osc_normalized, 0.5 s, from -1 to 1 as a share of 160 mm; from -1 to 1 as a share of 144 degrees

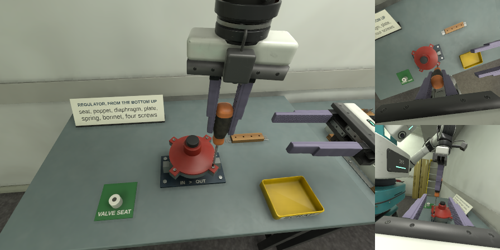R 374 -201 240, 0 100 0, 100 0 0, 70. L 375 -66 254, 0 0 -100, -13 -99 0, 29. Base. Head 0 46. Camera 151 0 489, 70 0 -72, 0 -100 0

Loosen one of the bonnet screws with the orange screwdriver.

[0.000, 0.000, 0.000, 0.000, 0.000, 0.000, -0.09, 0.009, -0.009, 0.001, 0.000, 0.002, -0.440, 1.00, 0.000, 0.000, 0.000, 0.000, 0.000]
